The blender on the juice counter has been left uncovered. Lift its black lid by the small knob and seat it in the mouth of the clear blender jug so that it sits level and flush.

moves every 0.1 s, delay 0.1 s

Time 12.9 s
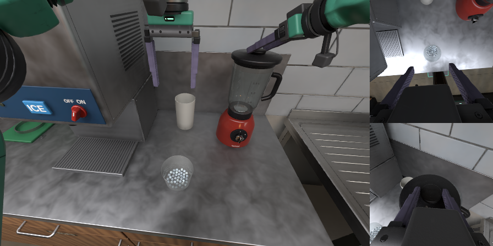C541 R556530373470554579593500536050e586510252 L495542333500600500600500490080e455505275

R511509524501503500500e501523527
R507510511e501514514
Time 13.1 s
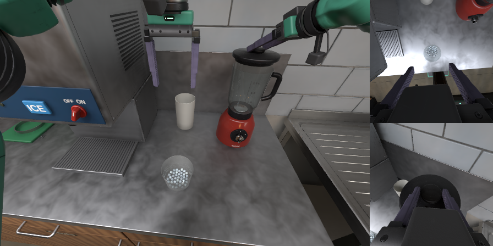C541 R559532381471553580594500534050e586515260 L495542333500600500600500490080e455505274

R502506502e501507506
L498499497
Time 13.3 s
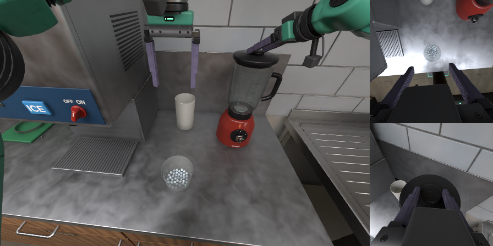C541 R561534383472553580594500533050e586518263 L495542333500600500600500490080e455505274

hold
hold
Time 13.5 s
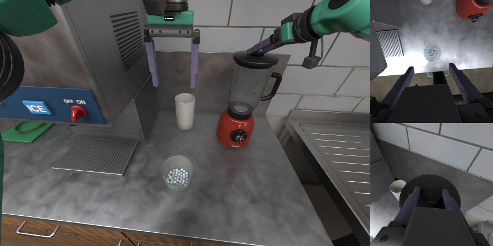C541 R561534383472553580594500533050e586519264 L495542333500600500600500490080e455505274

hold
hold
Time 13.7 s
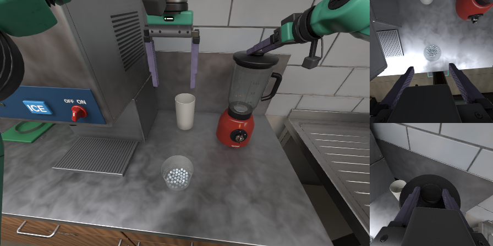C541 R561534383472553580594500533050e587519264 L495542333500600500600500490080e455505275

R500503499
R501508499
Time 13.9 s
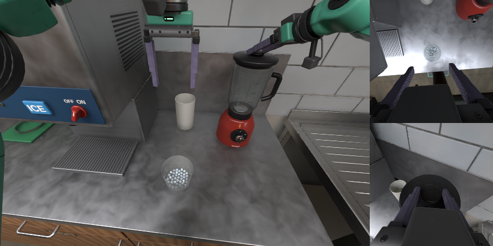C541 R561535383472553580594500533050e586519264 L495542333500600500600500490080e455505274

R501511499
R500512498
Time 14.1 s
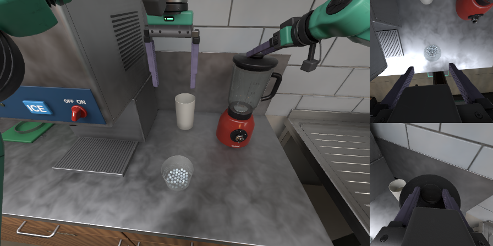C541 R561537383472553580594500533050e587519264 L495542333500600500600500490080e455505275

R499513498
R499513499
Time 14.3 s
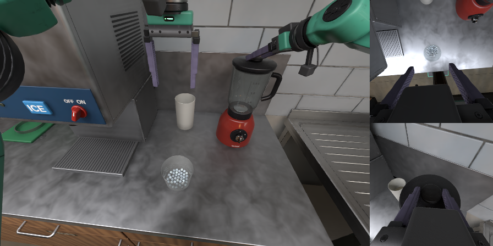C541 R561540383472553580594500533050e588520264 L495542333500600500600500490080e455505275

R498513499
R499516500
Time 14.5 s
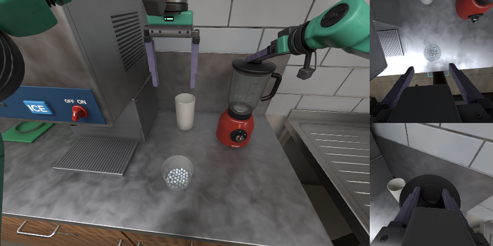C541 R561541384472551581594499533050e589520264 L495542333500600500600500490080e455505275

R499517500
hold
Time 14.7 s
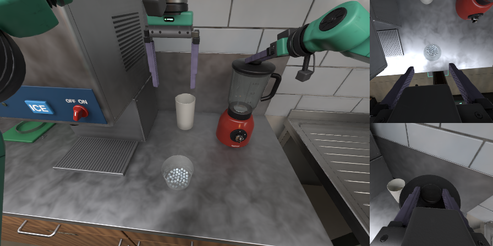C541 R561541384472550582594500533051e590521264 L495542334500600500600500490080e455505276

R499510500
R499505500 L500500501
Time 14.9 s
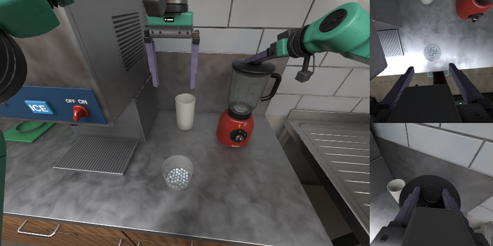C541 R561541384472550582594500533050e590521264 L495542334500600500600500490080e455506276

R499501500496500499500
R499499500
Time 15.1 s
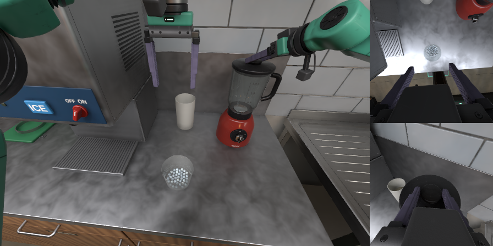C541 R561541384472552581594500533050e589521264 L495542334500600500600500490080e455506276

R499498499
hold
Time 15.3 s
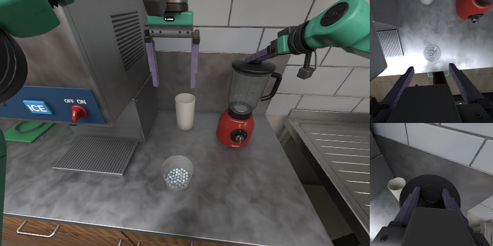C541 R561541383472553580594500533050e588520264 L495542334500600500600500490080e455505275

hold
R499498499500500499519
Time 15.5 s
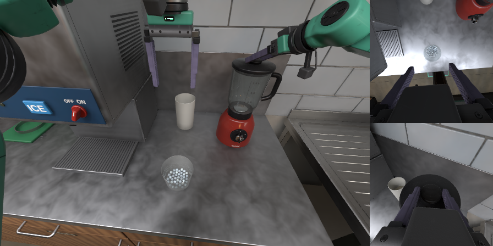C541 R561541383472553580594500533050e588520263 L495542333500600500600500490080e455505275

hold
hold
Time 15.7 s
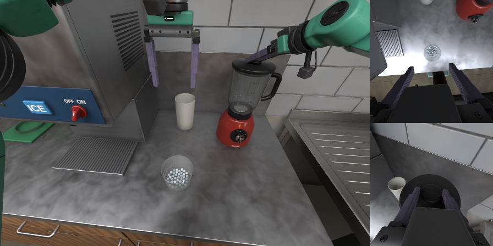C541 R561541383472553580594500533058e588520264 L495542333500600500600500490080e455505275

hold
R499496496
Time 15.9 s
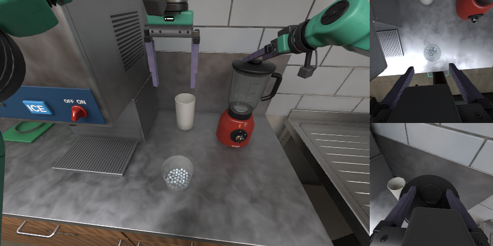C541 R561541383472553580594500533069e588520264 L495542333500600500600500490080e455505275

R501489492
R504482483500500500503
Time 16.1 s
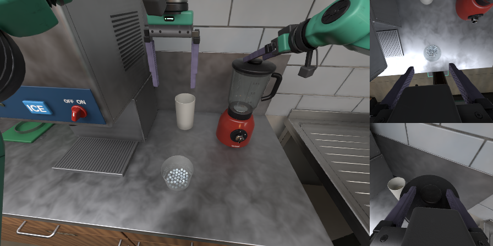C541 R561540383472554580594500533069e588520263 L495542333500600500600500490080e455505274

R508478472
R511478462500500500505
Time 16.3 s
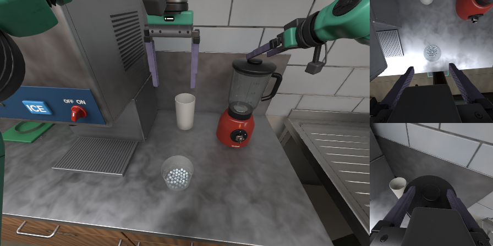C541 R563536379472553580594500533072e589518260 L495542333500600500600500490080e455505274

R513483456e519498465
R513488458500500500500
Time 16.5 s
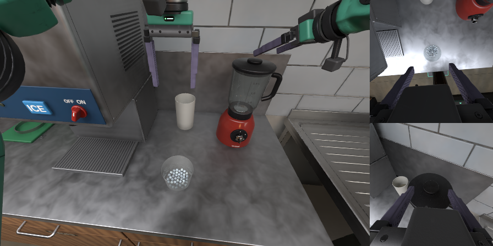C541 R565531371472553580594500533077e592516254 L495542333500600500600500490080e455505274

R511492465
R506495478
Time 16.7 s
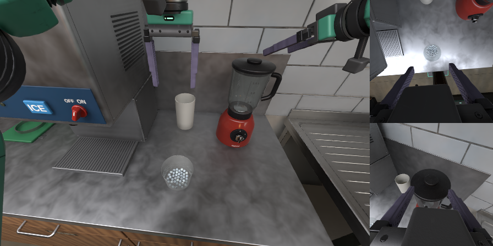C541 R568529362472552581595500533077e596516247 L495541333500600500600500490080e455505275

R501498490
hold
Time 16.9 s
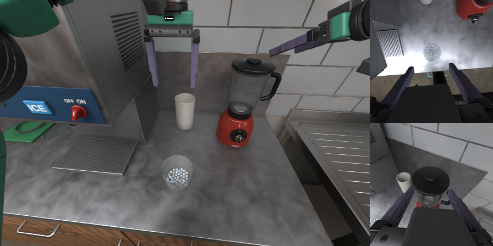C541 R569528359472553580594500533077e598517242 L495542334500600500600500490080e455505275

hold
hold
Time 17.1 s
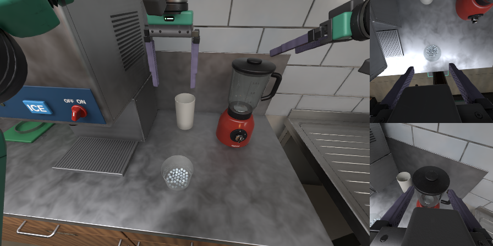C541 R570528359472553580594500533077e599517242 L495542334500600500600500490080e455505275

hold
hold
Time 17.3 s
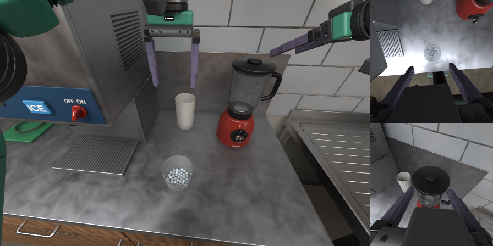C541 R570528358472553580594500533077e599517241 L495542333500600500600500490080e455505275

hold
hold
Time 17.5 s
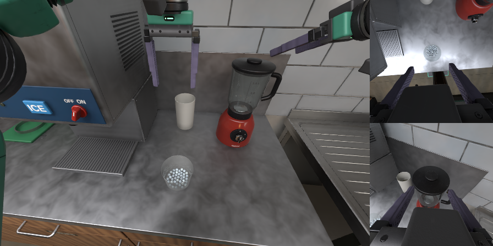C541 R570528358472553580594500533077e598517242 L495542333500600500600500490080e455505275

hold
hold
hold
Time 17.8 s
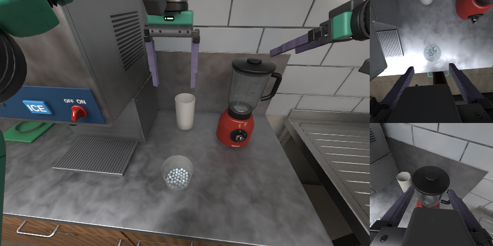C541 R570528359472553580594500533077e599517242 L495542333500600500600500490080e455505275

hold
hold
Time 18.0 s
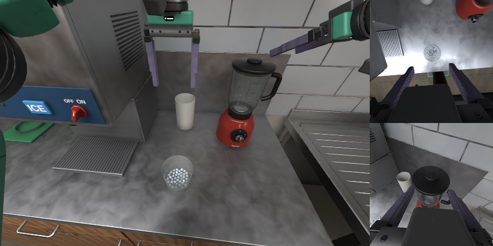C541 R570528358472553580594500533077e599517242 L495542333500600500600500490080e455505275

hold
hold
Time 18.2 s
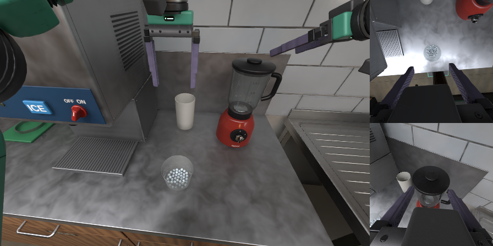C541 R570528358472553580594500533077e599517242 L495542333500600500600500490080e455505275

hold
hold
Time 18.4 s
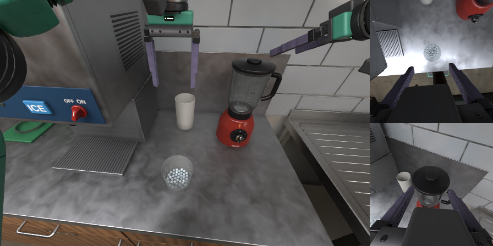C541 R570528358472553580594500533077e599517242 L495542333500600500600500490080e455505275

done
